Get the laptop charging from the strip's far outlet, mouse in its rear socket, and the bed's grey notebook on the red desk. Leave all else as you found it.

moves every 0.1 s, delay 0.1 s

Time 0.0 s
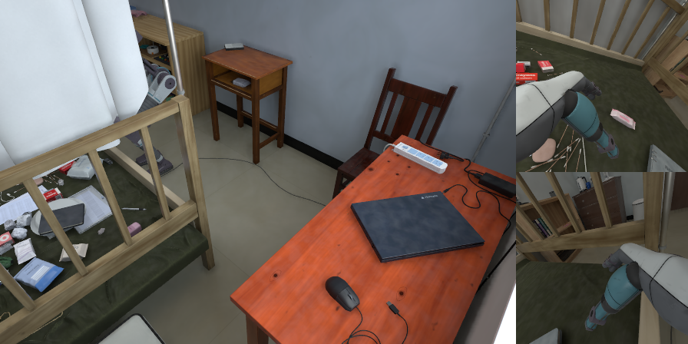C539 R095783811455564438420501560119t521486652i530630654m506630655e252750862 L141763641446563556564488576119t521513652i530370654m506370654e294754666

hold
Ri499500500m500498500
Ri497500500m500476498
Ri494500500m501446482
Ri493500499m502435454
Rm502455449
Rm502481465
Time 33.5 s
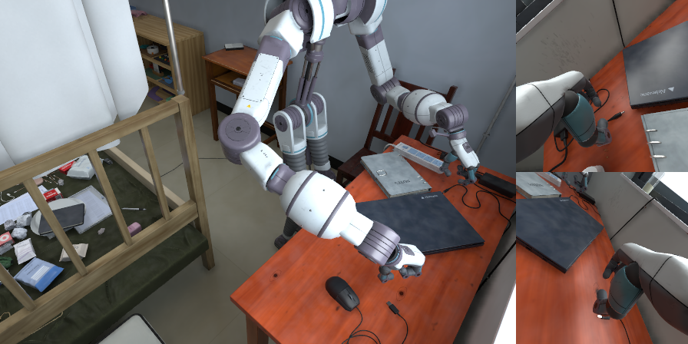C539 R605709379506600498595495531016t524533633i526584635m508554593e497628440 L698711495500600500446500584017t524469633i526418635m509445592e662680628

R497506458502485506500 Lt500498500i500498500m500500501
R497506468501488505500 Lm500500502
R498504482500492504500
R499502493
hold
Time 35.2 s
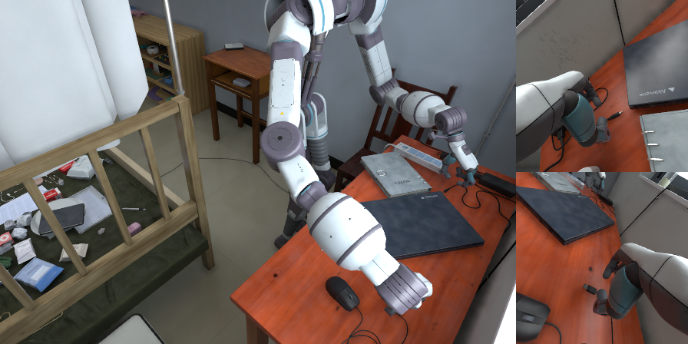C539 R603715366500600500588500548014t524534633i526583634m508554592e521630436 L697715494500600500443500582014t524466633i526417635m509446593e659681627

R499520502t500502500i500498500m500500497 L492521495500496500500i500500501m500500501
R499521502499500500500t500500501i500500501m500500501 L495521497500497499500i500501500m500500499
R500517501 L498518499i500501500m501500500
R499512500t500499500 L499513500
R500506500 L500507500t500498499i500502499m500500499
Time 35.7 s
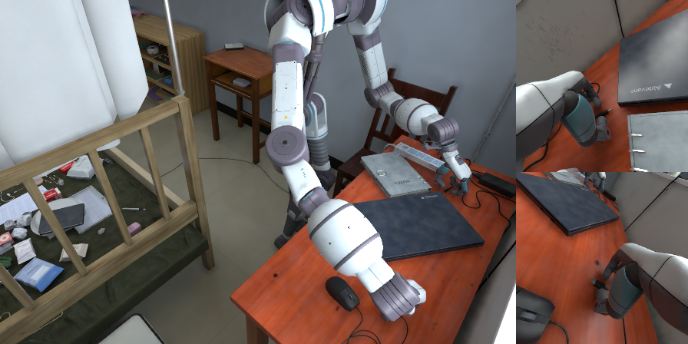C539 R602724366500600500588500548014t524534634i526583636m508554593e525634438 L694724492500600500440500580013t524465633i526419635m509446592e654684625

Lt500499500i500501500m499500501
L500500500m499500500
Lt500498500i500502500m500500498
Lt500499500i500501500m500500501
R500502500 L500502500i500501500m500500501
L500503500
R500503500 L500504500i500499500
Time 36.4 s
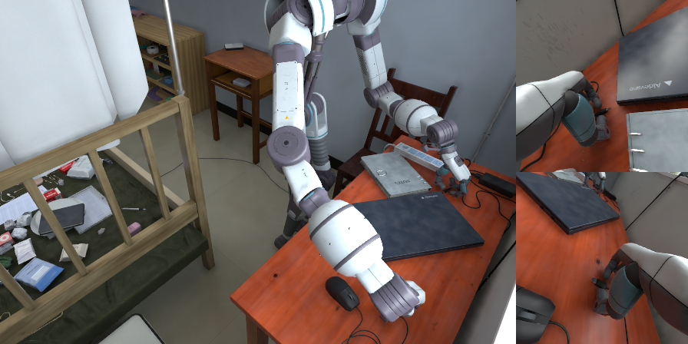C539 R603725366500600500588500548014t524534633i526582635m508554593e525634438 L694725492500600500440500580009t524463633i526421634m508446593e653684625

Ri500501500 Li500499501
hold
Lt500499500i500501501
L499502500t500495499i500504500m500500496
Ri499501501 Lt501493498i501506499
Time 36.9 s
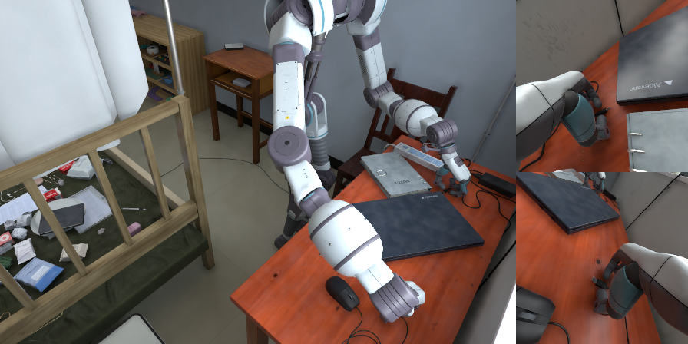C539 R603725366500600500588500548014t524534633i526582634m508554593e526634438 L694725492500600500439501580007t524462632i526422634m508446592e653684625

Lm500500496
R500501499t500502500i500500501 L500501500t500496499i500504499m500500496
Rt500505500i500496501 Lt500496499i501505499m500500496
Lt500495499i501505499m500500496
Ri500496501 Lm500500496
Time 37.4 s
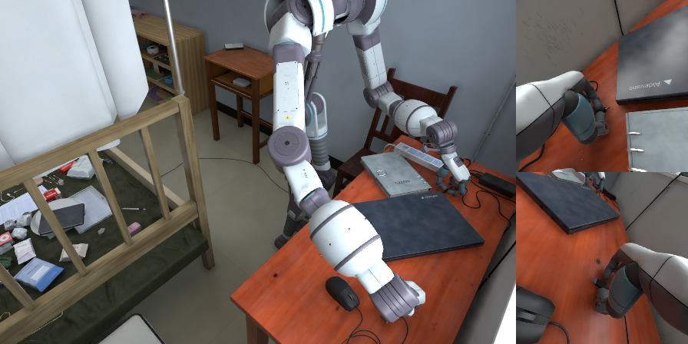C539 R603725366500600500588500548009t524537633i526580635m508554593e526634438 L694726492500600500440500580000t525454631i528429633m508446584e653684625

Ri500496501 L500501500t500496499i500504499m500500496
Rt500501500i500496501 Lt500495499i500505499
Rt500502500i501496500 L500502500t501494498i501506498m500499498
R499502500t500503500i501495500 Lm500499498
Rt500504500i501495500 Lt500494498i501507498
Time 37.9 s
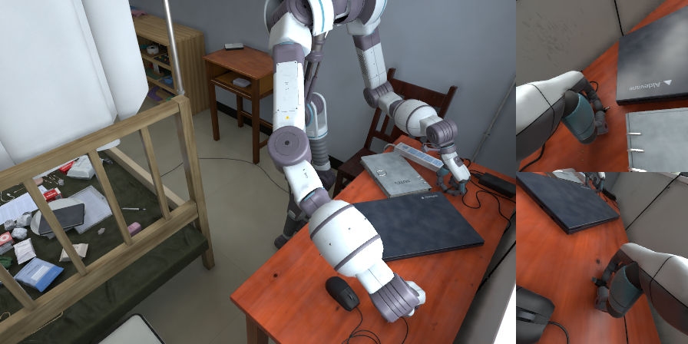C539 R603725366500600500588500548003t524540633i527574635m508554593e526634438 L694725492501600500440501580000t525453631i527430634m508445580e653684625

Rt500500499i499500500
Rt500503498i500498499m500500497
Rt501507497i501494497m500499496
Rt501508497i501493497m500500496
Rt501509497i501492497m500500496
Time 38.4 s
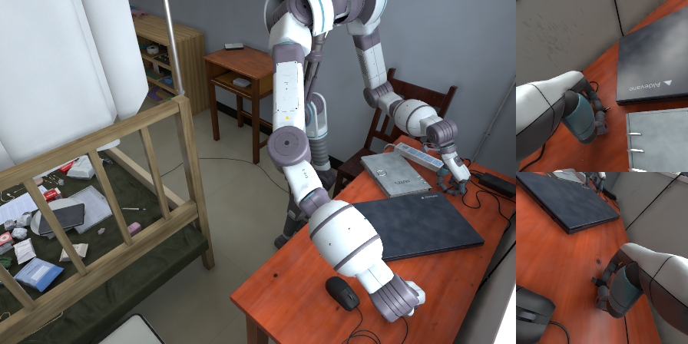C539 R603725366500600500588500548002t524541633i527573635m509554589e525634438 L694725492500600500440501580000t525454632i527430634m508445579e653684625

Rm500500496
Rm500500496
Rm500500496
R500501499 L500501500
R500493499m500500496 L500494500
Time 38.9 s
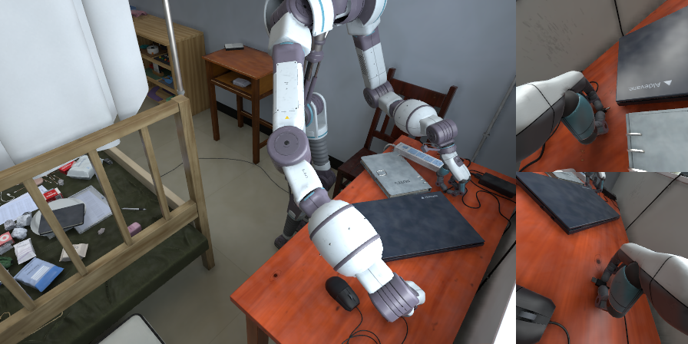C539 R603725366500600500588500548001t524542633i527573635m509554583e525634438 L694725492500600500440501580000t525453632i527430634m508445579e653684625

R500484500500501500500 L501485498
R498478505500506500500 L504478487499503500500
R495481512500512500500i502491496m500501498 L506480476499506500500
R494490517500516499500 L507489466499508501500
R494497519501518499500 L508496460499509501500
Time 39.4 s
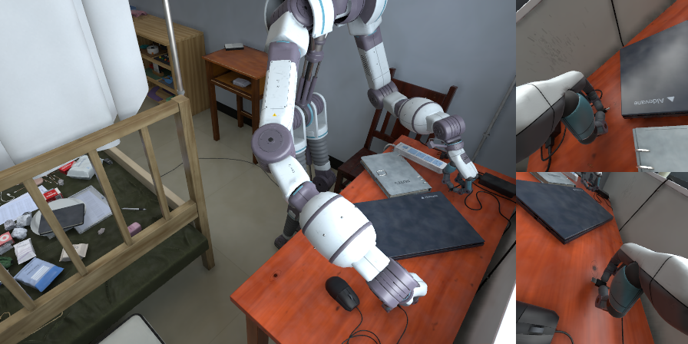C539 R601717370500600499594501534002t524542633i527572636m509555579e509632439 L696717484500600499445501584000t524454632i527430635m508445579e659682617

R494500520501519499500 L510500457499509500500
R495501520501519498500 L511500457498509500500
R494500520500519498500e462488507 L510500458498509500500
R494500520500519499500 L509500459498510500500
R494500519500519499500 L510499458498510500500
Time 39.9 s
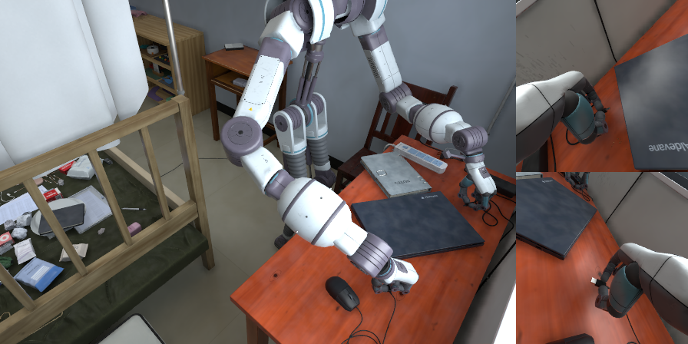C539 R599716380500600499600500501002t524542633i528572636m509555579e489627443 L701717461499600497461502592000t524453632i527430635m508445579e666676598

R494502520501518499500 L510501458498509500500
R494502520501518499500 L510501458498509500500
R494499519500519499500 L510501458498509500500
R494500520500519499500 L509505460498509500500
R494500520500519499500 L507510465498508500500
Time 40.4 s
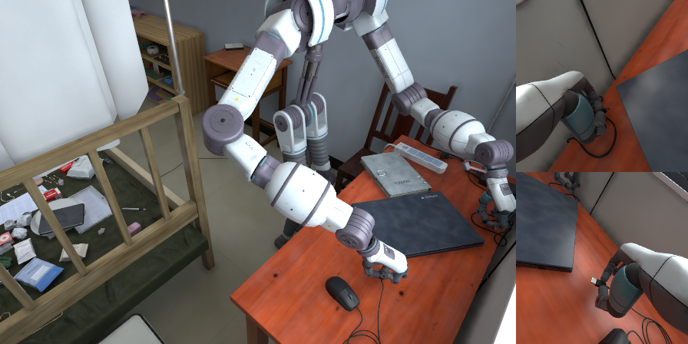C539 R595717391502600499593498464002t524542633i528572636m509555579e476620446 L706718437498600495478505598000t524453632i527430635m508445579e671666577

R495501520501518499500 L502516478
R494500519500519499500 L499518491t502492498i502508496
R495500520500519499500 L498514500499500499500
R495499520500519500500
R495499519500519500500
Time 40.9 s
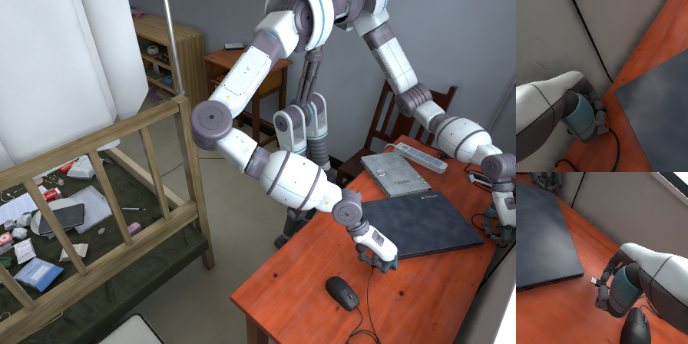C539 R593717401503600499578498438002t524542633i528572636m509555579e469621451 L706724433499600494481506598000t525453633i528430635m508445579e670664571

R494501518500519500500e492511511
R494501518500519500500
R495500518500519500500
R495499519500519500500
R494501520500519500500 L500500500
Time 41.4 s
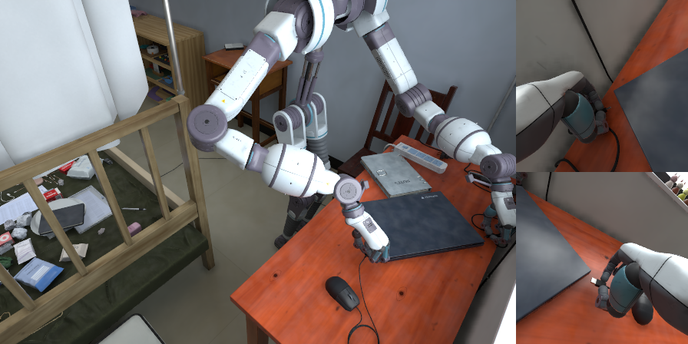C539 R590716410504600499553497415002t524542633i528572636m509555579e465628458 L706723433499600494481506598000t525453633i528430635m508445579e670664571

R495506519500518500500
R497510517500516500500
R499517511500510501500
R501520505500504501500t502508497i501491495
R502514501
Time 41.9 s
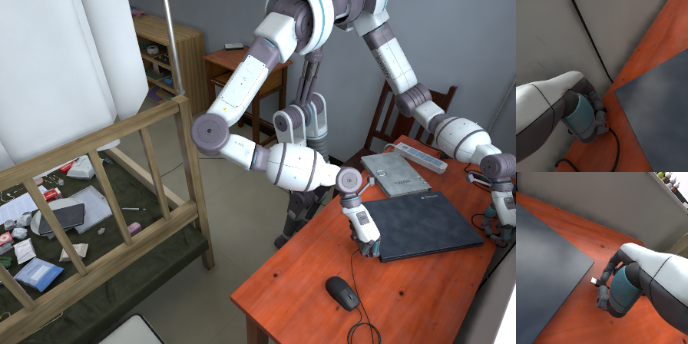C539 R589722417504600498532497405002t524542633i527572636m509555579e467639464 L706724433499600494481506598000t525453633i528430635m508445579e670664571

hold
hold
hold
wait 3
L499500500
hold
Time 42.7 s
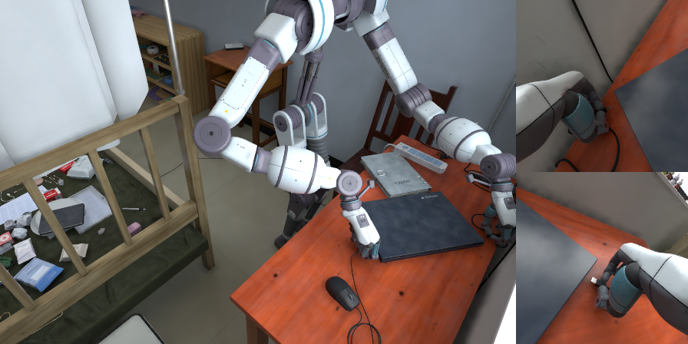C539 R589723417503600498533497405002t524541633i527572635m509555579e468640465 L706724433499600494481506598000t525453633i528430635m508445579e670664571

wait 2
R502501503500501499500 L496501499500501500500
R505500506501502498500 L491501498
R507500508501502497500 L488501498500501500500
R507499507501501497500e501502501 L489500498
R504500505 L493501499
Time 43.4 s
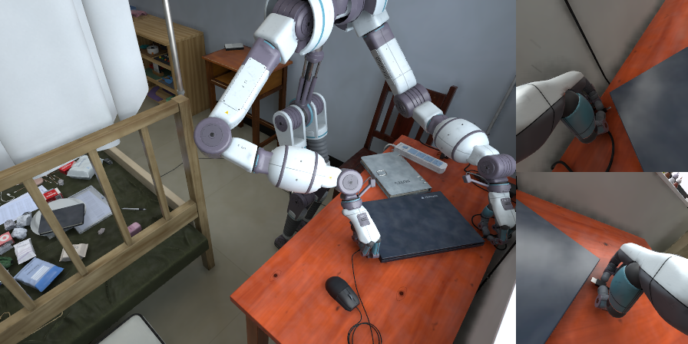C539 R591723419506600499530497405002t524541633i527572635m509555579e468642466 L702724432499600494482506598000t525453633i528430635m508445579e668665571

Li501509495
R500501501
L500500500
hold
hold
